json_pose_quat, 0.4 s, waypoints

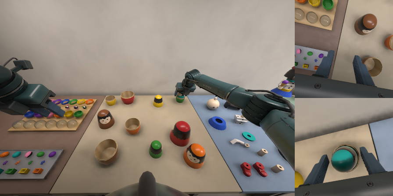R 710 -243 858, 47 -1 -88, -1 -100 0, 67. L 356 319 1020, 33 0 -94, 1 -100 0, 41. Base. Head 0 36. Camera 117 0 1256, 81 0 -59, 0 -100 0
{"right": {"position": [0.710, -0.243, 0.858], "rotation": [0.002, 0.970, -0.004, 0.243], "gripper": 0.067}, "left": {"position": [0.356, 0.319, 1.020], "rotation": [0.000, -0.986, -0.004, -0.169], "gripper": 0.041}, "base": [0.000, 0.000, 0.000], "head": [0.000, 0.628]}

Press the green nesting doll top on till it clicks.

{"right": {"position": [0.706, -0.241, 0.889], "rotation": [0.001, 0.970, 0.002, 0.243], "gripper": 0.076}}
